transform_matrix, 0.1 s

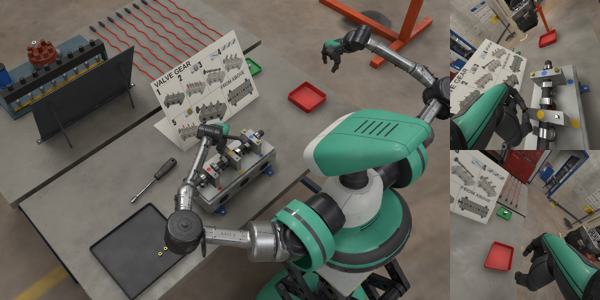R 472 -400 251, -1 0 -100, 97 -26 -1, 22, tips 15 21 124, 16 72 125, 6 44 74, -10 40 66, -21 39 60. L 497 95 153, 0 1 -100, -62 78 1, 0, tips 18 -35 106, 19 -56 108, 7 -45 63, -10 -42 56, -22 -42 51. Base. Camera -257 697 1404, 47 -38 -80, -65 -76 -2
right matrix: 0.256 0.967 -0.007 0.472 0.967 -0.256 0.000 -0.400 -0.002 -0.007 -1.000 0.251; gripper: 0.022; thumb: 0.015 0.021 0.124; index: 0.016 0.072 0.125; middle: 0.006 0.044 0.074; ring: -0.010 0.040 0.066; little: -0.021 0.039 0.060
left matrix: -0.784 -0.620 -0.005 0.497 -0.620 0.784 0.006 0.095 0.000 0.008 -1.000 0.153; gripper: 0.000; thumb: 0.018 -0.035 0.106; index: 0.019 -0.056 0.108; middle: 0.007 -0.045 0.063; ring: -0.010 -0.042 0.056; little: -0.022 -0.042 0.051
base: 0.000 0.000 0.000

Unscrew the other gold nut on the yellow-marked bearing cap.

right matrix: 0.256 0.967 -0.006 0.472 0.967 -0.256 -0.001 -0.400 -0.002 -0.006 -1.000 0.251; index: 0.016 0.073 0.125
left matrix: -0.472 -0.882 -0.007 0.496 -0.882 0.472 0.004 0.095 0.000 0.008 -1.000 0.154; thumb: 0.019 -0.042 0.103; index: 0.020 -0.049 0.104; middle: 0.007 -0.045 0.062
